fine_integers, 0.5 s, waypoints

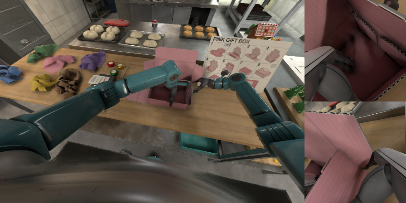R 569 -129 78, -38 82 -43, 91 25 -33, 92, tips 15 -7 123, 20 97 127, 5 102 127. L 487 -35 40, -41 -9 -91, -91 6 40, 96, tips 14 11 122, 21 -106 124, 2 -98 126. Base. Camera 121 14 542, 54 11 -83, 19 -98 0
56935,-12866,7843,-14070,-14862,-4832,9162,1501,-708,12296,2018,9665,12683,473,10244,12669,48710,-3450,3953,19055,-19933,-3149,9600,1377,1125,12235,2108,-10583,12399,221,-9808,12624,0,0,0

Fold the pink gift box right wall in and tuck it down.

56614,-12546,7435,-14018,-14855,-4707,9600,1695,-800,12296,2131,10251,12535,373,10644,12569,48503,-3798,2187,18570,-19759,-3405,9600,1676,742,12346,2084,-10603,12335,1094,-13250,11698,3,-14,-7
